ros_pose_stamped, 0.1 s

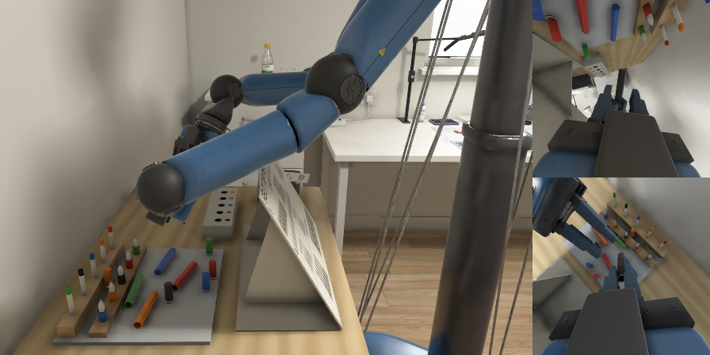R 587 184 997, 38 49 -79, 86 -51 10, 14. L 597 256 979, 21 -84 -50, 90 -4 44, 34. Base. Camera 362 1054 1345, 5 -93 -35, -100 -6 1
right_pose: {position: {x: 0.5874, y: 0.1844, z: 0.9965}, orientation: {x: -0.814, y: -0.481, z: -0.303, w: 0.120}}
right_gripper: {position: 0.0143}
left_pose: {position: {x: 0.5974, y: 0.2557, z: 0.9794}, orientation: {x: 0.696, y: 0.517, z: -0.193, w: 0.459}}
left_gripper: {position: 0.0342}
base: {forward: 0.0000, left: 0.0000, turn_left: 0.000}

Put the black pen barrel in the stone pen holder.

right_pose: {position: {x: 0.5826, y: 0.1546, z: 0.9870}, orientation: {x: -0.826, y: -0.497, z: -0.246, w: 0.102}}
right_gripper: {position: 0.0004}
left_pose: {position: {x: 0.5955, y: 0.2565, z: 0.9667}, orientation: {x: 0.727, y: 0.543, z: -0.191, w: 0.375}}
base: {forward: 0.0001, left: 0.0001, turn_left: 0.000}
